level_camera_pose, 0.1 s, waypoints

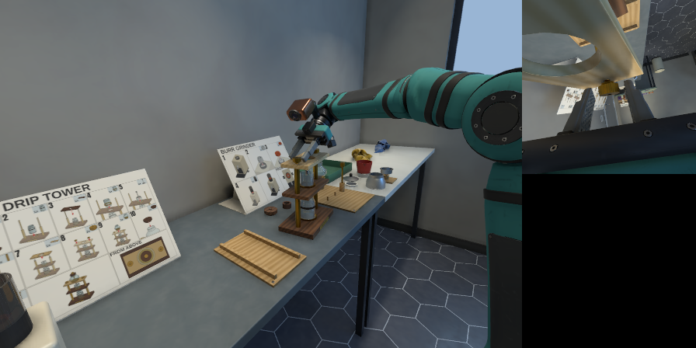R 110 172 749, -60 62 -51, 65 0 -76, 42. Camera 443, -2 29 96, 100 6 0
R528543437440562449565500424042

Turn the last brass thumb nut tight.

R526543437461582459573500431042
